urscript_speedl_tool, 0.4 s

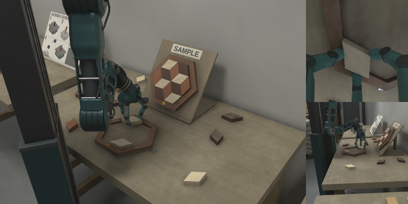R -118 709 1064, 0 100 0, -95 0 -31, 47, tips 0 -32 152, 28 16 152, -26 15 152. Base. Camera 747, -2 51 86, 100 4 0

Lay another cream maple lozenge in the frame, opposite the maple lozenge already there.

speedl(in_tool([0.000, 0.000, 0.001, 0.00, 0.00, 0.00]), a=5)
rq_move(170)
set_thumb([0.000, -0.020, 0.007])
set_index([0.028, 0.020, 0.010])
set_middle([-0.028, 0.013, 0.008])
set_base([0.000, 0.000, 0.000])
